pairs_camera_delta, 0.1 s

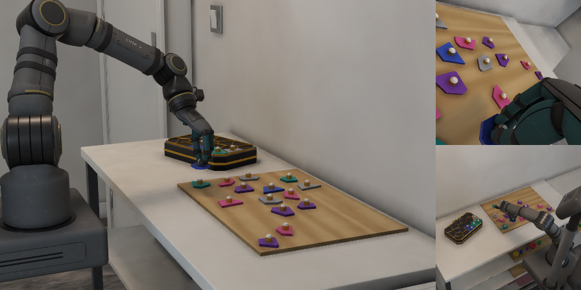R -37 31 1628, 0 97 25, 59 20 -78, 6, tips 13 30 105, 18 48 106, 4 50 106. Base. Camera 513, -1 -97 -24

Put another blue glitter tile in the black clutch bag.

position x=+0 y=+0 z=+0 grip=-6 thumb thumb_x=+1 thumb_y=+6 thumb_z=-2 index index_x=-1 index_y=-4 index_z=-2 middle middle_x=+0 middle_y=-3 middle_z=-2 | base forward=+0 left=+48 turn_left=-0.1
